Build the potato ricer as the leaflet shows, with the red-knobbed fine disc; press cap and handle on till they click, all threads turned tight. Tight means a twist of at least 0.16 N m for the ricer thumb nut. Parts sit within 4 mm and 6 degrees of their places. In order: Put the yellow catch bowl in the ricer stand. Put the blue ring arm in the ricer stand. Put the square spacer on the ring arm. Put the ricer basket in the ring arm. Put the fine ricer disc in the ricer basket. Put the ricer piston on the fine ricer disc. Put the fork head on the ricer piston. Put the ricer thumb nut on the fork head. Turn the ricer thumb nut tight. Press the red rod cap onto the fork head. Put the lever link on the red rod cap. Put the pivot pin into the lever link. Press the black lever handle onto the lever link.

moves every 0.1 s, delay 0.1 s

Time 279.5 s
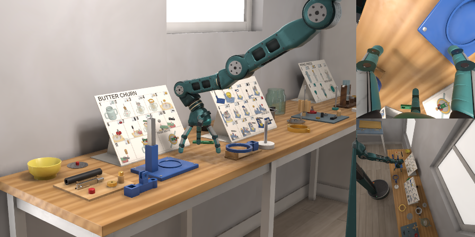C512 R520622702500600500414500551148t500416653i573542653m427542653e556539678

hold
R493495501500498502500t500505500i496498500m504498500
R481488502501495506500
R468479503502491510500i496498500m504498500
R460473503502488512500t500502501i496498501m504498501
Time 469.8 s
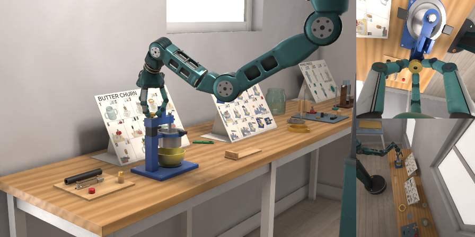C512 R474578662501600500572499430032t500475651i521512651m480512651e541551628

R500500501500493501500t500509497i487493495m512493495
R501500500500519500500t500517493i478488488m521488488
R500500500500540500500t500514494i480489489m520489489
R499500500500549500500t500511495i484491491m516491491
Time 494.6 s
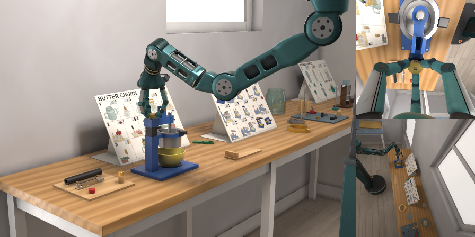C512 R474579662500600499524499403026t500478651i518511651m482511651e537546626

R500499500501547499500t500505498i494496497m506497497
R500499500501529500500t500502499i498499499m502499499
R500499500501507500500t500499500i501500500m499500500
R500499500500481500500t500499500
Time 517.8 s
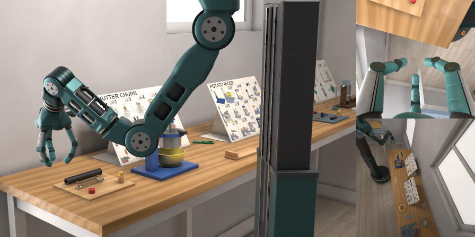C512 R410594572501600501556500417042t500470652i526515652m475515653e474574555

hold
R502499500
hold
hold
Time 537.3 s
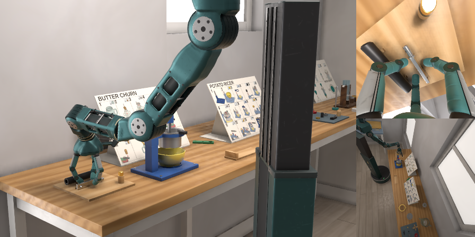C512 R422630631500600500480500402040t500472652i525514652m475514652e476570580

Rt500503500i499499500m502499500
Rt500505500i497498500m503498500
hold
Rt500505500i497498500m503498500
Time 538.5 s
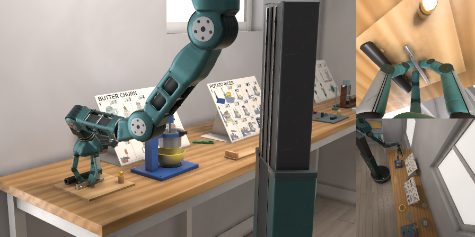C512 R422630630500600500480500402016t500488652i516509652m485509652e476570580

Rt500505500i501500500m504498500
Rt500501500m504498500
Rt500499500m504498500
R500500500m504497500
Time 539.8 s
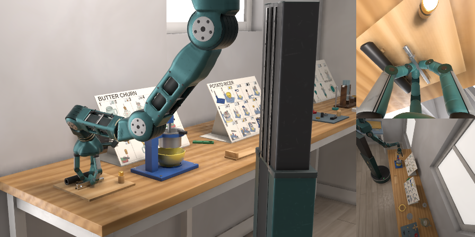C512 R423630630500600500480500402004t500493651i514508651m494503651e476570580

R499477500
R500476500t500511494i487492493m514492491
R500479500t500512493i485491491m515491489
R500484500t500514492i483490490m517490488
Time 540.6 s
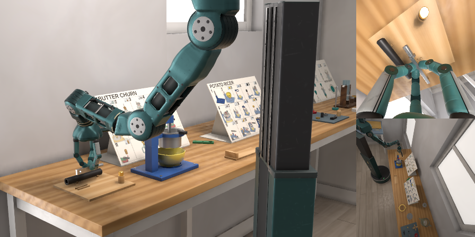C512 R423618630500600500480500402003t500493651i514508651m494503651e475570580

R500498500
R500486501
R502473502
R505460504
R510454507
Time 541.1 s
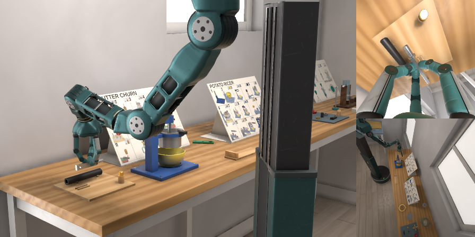C512 R423610631500600500480500402003t500493651i514508651m494503651e475569581

R514451511
R519453515
R524456519
R527460522
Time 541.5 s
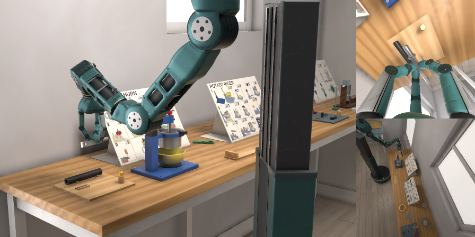C512 R430590636499600500480500402003t500493651i514508651m494503651e473565587

R531464524
R533468526
R536472528
R537475529
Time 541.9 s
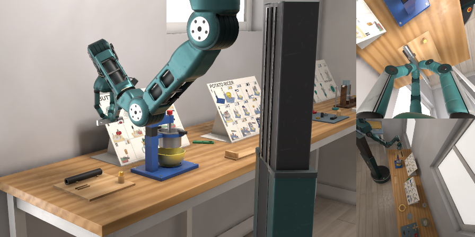C512 R443576647499600500480500402003t500493651i514508651m494503651e476561597

R538479530
R539482531
R540484532
R540486532501500500500
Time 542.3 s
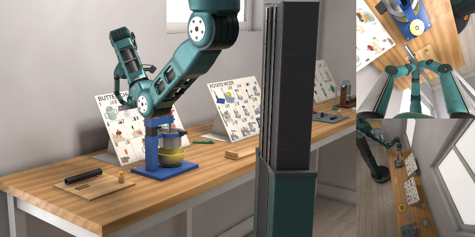C512 R459567660500600499480499402003t500493651i514508651m494503651e483557607

R541489532
R541492532
R542495533
R542497533
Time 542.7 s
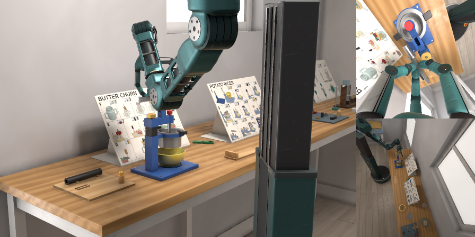C512 R476563674500600500480500402003t500493651i514508651m494503651e493553616

R540500531
R537503529
R528507522501500500500
R519509515
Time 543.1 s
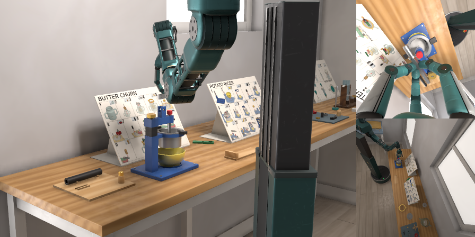C512 R492564687500600500480500402003t500493651i514508651m494503651e503550622

R509506507
hold
hold
hold
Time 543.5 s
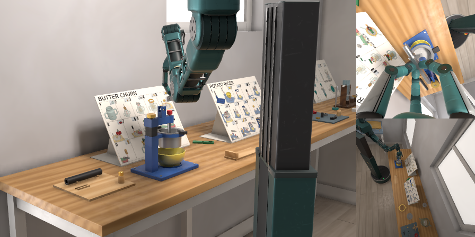C512 R496566689499600500480500402003t500493651i514508651m494503651e504551622

hold
hold
R494501492
R487503484501500501500
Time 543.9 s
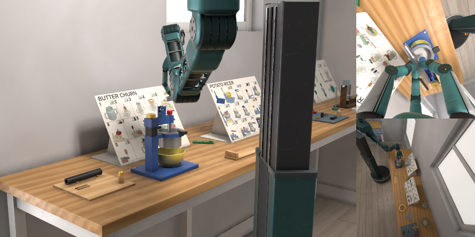C512 R495567688500600501480500402003t500493651i514508651m494503651e504551621

R484504481
R486504483
R493506490
R498507496
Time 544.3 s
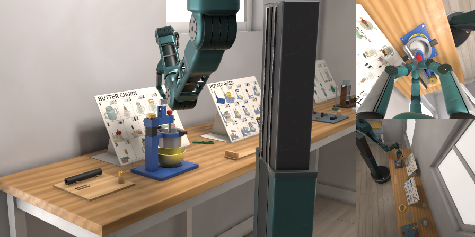C512 R490569682499600502480502402003t500493651i514508651m494503651e501556617

R500508500
R500506501
R500504500
hold
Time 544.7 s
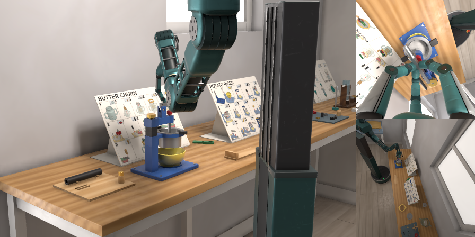C512 R490572682499600501480501402003t500493651i514508651m494503651e501557616

hold
hold
R501503500
R500506500
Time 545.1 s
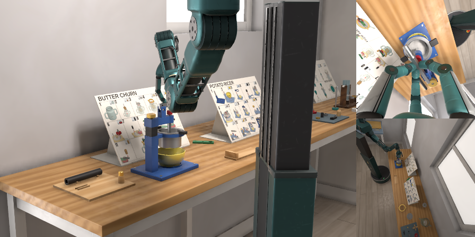C512 R490572682499600502480501402003t500493651i514508651m494503651e502558616

R500508499
R500507499
hold
hold
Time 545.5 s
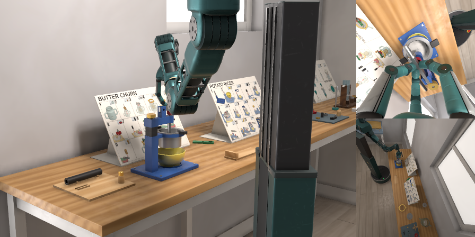C512 R490575682499600501480501402003t500493651i514508651m494503651e502559615

R500499500
hold
Rm518490487
Rt500507495i488493493m511494492
Rt500493499i498499498m497502498
R500500500t500486501i505503501m487508501
Rt500485502i506504502m486508502
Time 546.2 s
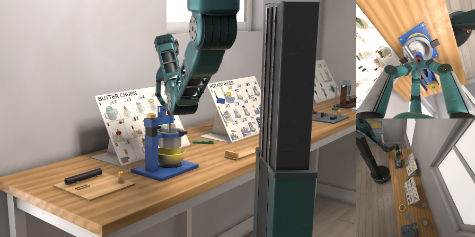C512 R490575682499600501480501402007t500490650i515509651m493504650e502559615

Rt500488502i507504502m486508502
Rt500495501i503502501m494504501
Rm498501500
hold
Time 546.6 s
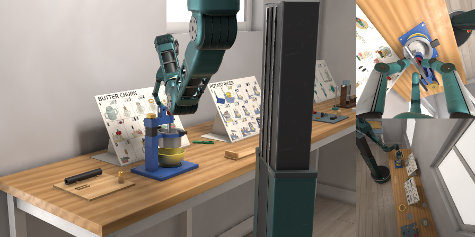C512 R490575682499600501480501402032t500476653i521512653m479512652e502559615

hold
R500486499
R498473498500499500500t500498500i502501500m498501500
R486468492500496500500t500496500i503502500m497502500
R473472483499492500500
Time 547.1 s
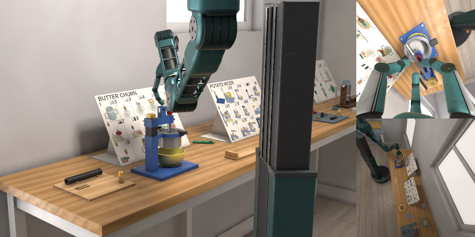C512 R489568681499600502481501402033t500475653i522512653m478512652e500555617

R461480476499489500500
R455489473500488500500
R453498471500488499500
R453504472499489499500
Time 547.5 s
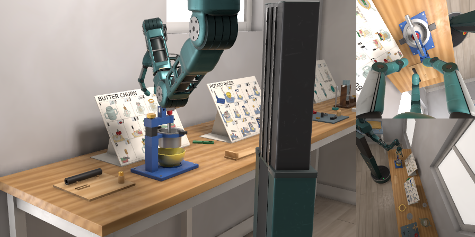C512 R472561671499600502497501400039t500472653i524514653m476514653e490554614

R454510473499490500500
R455514473499490500500
R457521474500490500500
R459527475500490500500
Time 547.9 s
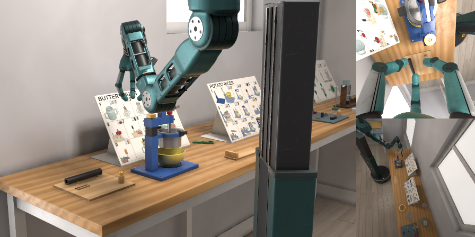C512 R453565660500600500512500401039t500472653i524514653m476514653e481558605

R463532478499490500500
R468533481499491500500
R477530486500493501500
R485522491500495501500
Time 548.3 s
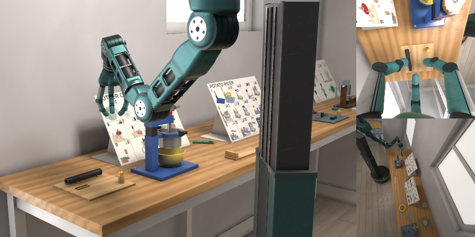C512 R438578651501600500526499403039t500472653i524514653m476514653e478563596

R493512496
hold
hold
hold
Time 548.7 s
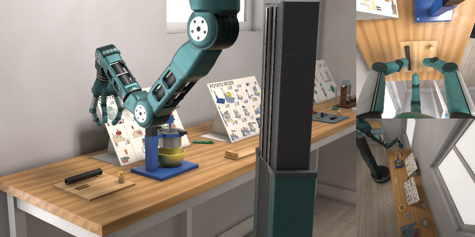C512 R436583649500600500529500404039t500472653i524514653m476514653e479564595

R500502500
R500508500e500509500
R500517500e500518500
R500524500e500524499
R500527500e501525498
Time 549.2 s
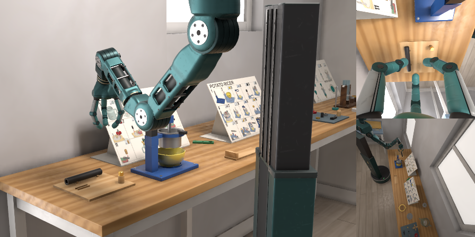C512 R436588649500600500529500404039t500472653i524514653m476514653e479570595

R500526500e501524498
R500523500e501522499
R500520500e500521500
R500518499e499521501
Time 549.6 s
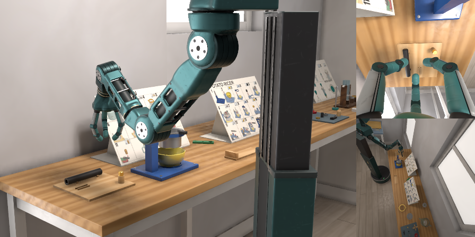C512 R436599649500600500529500404039t500472653i524514653m476514653e479580594

R500511500e498516502
R500504500
hold
hold
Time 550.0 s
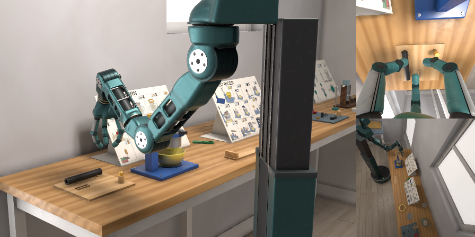C512 R436603649500600500528500404039t500472653i524514653m476514653e479584595

hold
hold
R506502492
R514503484
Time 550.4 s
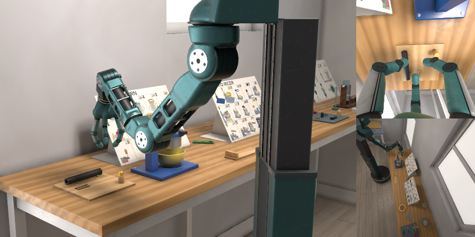C512 R436603649500600500528500404039t500472653i524514653m476514653e479585594

R521507476
R525512472
R523519474
R518524480
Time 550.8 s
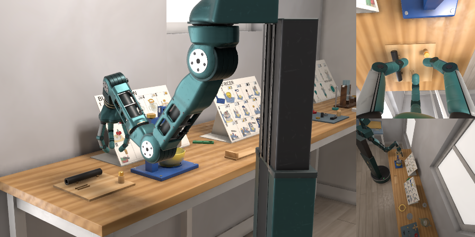C512 R445607639499600500529500404039t500472653i524514653m476514653e487594586

R510524488500500499500
R505519495
R501511499
R500504500
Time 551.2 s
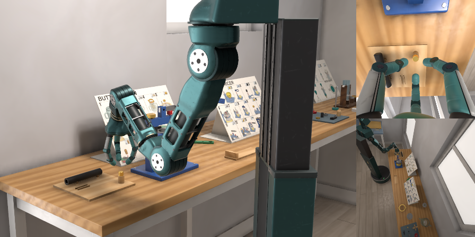C512 R449615635500600500529500404039t500472653i524514653m476514653e492598581

hold
hold
R501509500
R501518500
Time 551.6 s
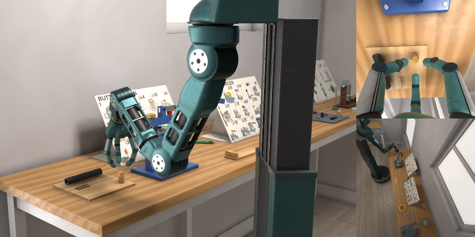C512 R449617635500600500529500404039t500472653i524514653m476514653e492598580

R500522501
R500518501
R500511500
hold
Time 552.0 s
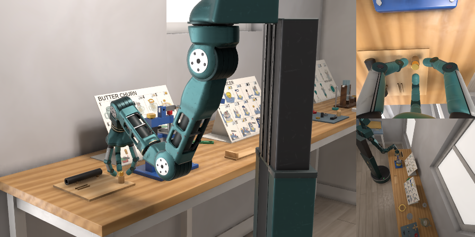C512 R449624635500600500529500404039t500472653i524514653m476514653e495600578

hold
R500500500t500504500i497498500m503499500
Rt500506500i495497500m504497500
Rt500506500
Rt500506500i495497500m505497500
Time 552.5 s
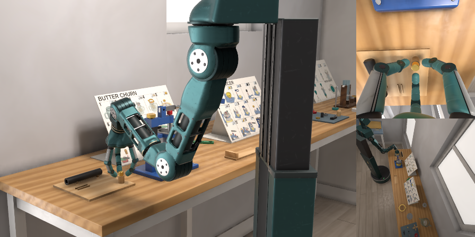C512 R449625635500600500529500404030t500478653i520512653m479512653e495600578

Rt500506500i495497500m505497500
Rt500506500i495497500
Rt500506500i495497500m505497500
Rt500506500i494497500m505497500
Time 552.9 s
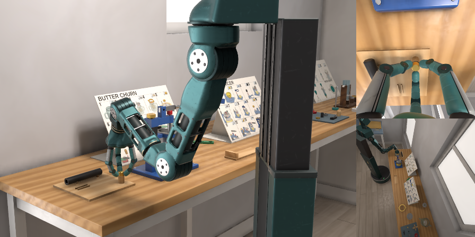C512 R449624635500600500529500404018t500484653i515509653m484509653e495600578

Rt500501499i499499499m505497500
Rm505497500
Rt500507497i492496496m505497497
Rt500514495i485491493m511494493
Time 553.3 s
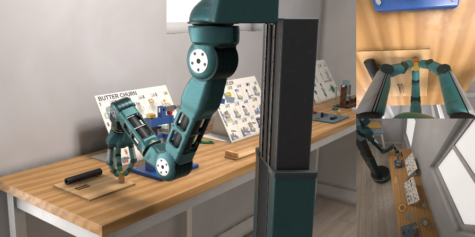C512 R449624635500600500529500404015t500484653i515508653m488507653e495600578

R500499500t500516493i482489490m514492490
R500491500
R500482500t500514493
R500476500m514492492
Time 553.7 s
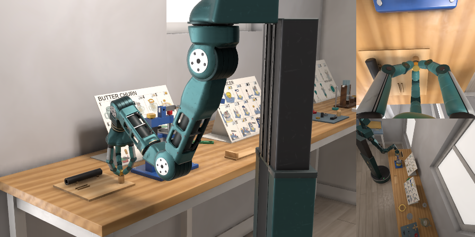C512 R449621635500600500529500404012t500486653i513508653m488507652e494599579

R500474500
R500477500
R500482500
R500490500
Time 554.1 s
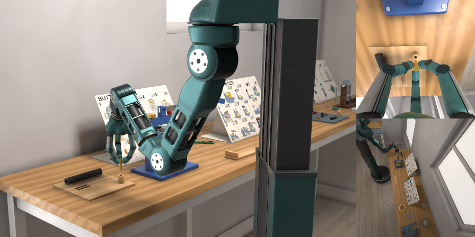C512 R449612635500600500529500404012t500486653i513508653m488507652e490596583

hold
R500500500
hold
R499501499500500501500
R495504493501495505500
R491506486502489510500
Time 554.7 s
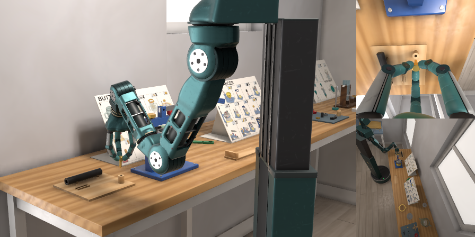C512 R449611635499600500529501404012t500486653i513508653m488507652e491597582

R490506481504486515500
R491503482506488520500i482489490m515492491
R494497488507493523500t500516492i480488488m517491489
R498491494506498524500t500518491i479487487m519489488
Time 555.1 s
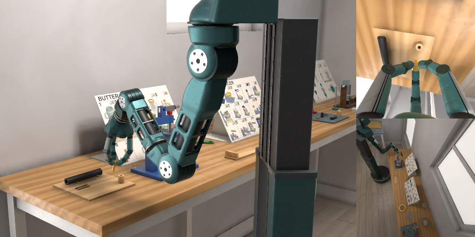C512 R444613628475597505544516411012t500486653i513508653m488507652e503603572

R502486501505503524500t500518490i478486485m520489487
R506483505504507524500
R510479509504509524500t500516492i481488488m517491490
R514476511504510524500t500517491i479487487m519490488
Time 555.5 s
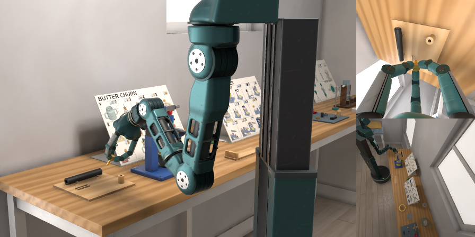C512 R444606629444582514529535411012t500487653i513508653m488507652e514607563

R518474514504512523500t500513494i484490491m514492492
R521473515503513523500t500515493i482488489m516491491
R525472517503514523500t500516492i480487488m518490489
R528471518503514522500t500515492i482488489m516491490
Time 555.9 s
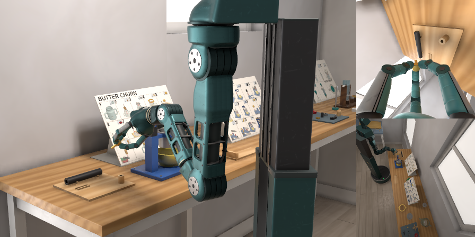C512 R452594635424558529500545411012t500486653i513508653m488507652e520607554

R532471518503514522500t500517491i480487487m518490488
R535472519503515522500t500518490i478486485m520489487
R540474519502515522500m520489487
R542475519501515522500i478486486m520489488
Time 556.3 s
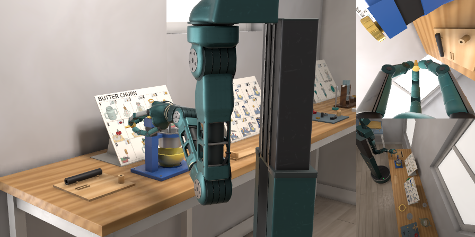C512 R465581643418531548467543416012t500487653i513508653m488507652e522607547

R545479520500515522500i478486486m520489487
R546485522498514521500
R544496525493512521500
R540505528489509520500
